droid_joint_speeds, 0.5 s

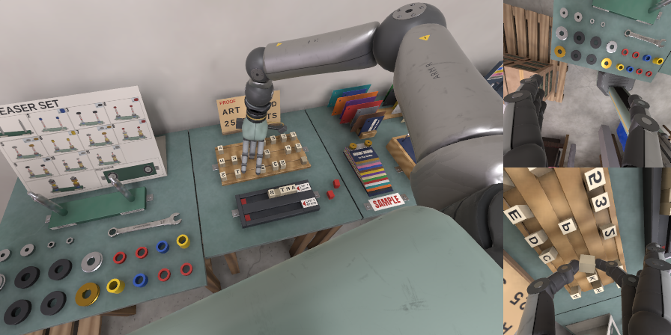R joints 93 35 -117 85 -62 10 -14, 566 -219 886, -4 10 -99, -90 43 8, 20, tips 0 -20 144, 23 90 139, 0 18 146, -23 87 141. L joints 11 129 -4 127 -72 36 -143, 347 444 1177, 0 0 -100, 0 -100 0, 126, tips 0 76 145, 23 -74 147, 0 -74 147, -23 -74 147. Torso joints 794. Base. Head -23 56. Camera 120 -27 1508, 51 -22 -83, -39 -92 0

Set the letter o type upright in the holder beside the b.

[-0.04, 0.20, 0.09, 0.74, -0.02, -0.40, 0.74, 0.96, 0.000, 0.000, 0.000, 0.000, 0.000, 0.000, 0.000, -0.003, 0.000, 0.000, 0.000, 0.000, -0.01, -0.01, -0.01, 0.01, 0.01, -0.02, 0.01, 0.00, 0.000, 0.000, 0.000, 0.000, 0.000, 0.000, 0.000, 0.000, 0.000, 0.000, 0.000, 0.000, 0.008, 0.000, 0.000, 0.000, 0.00, 0.00]
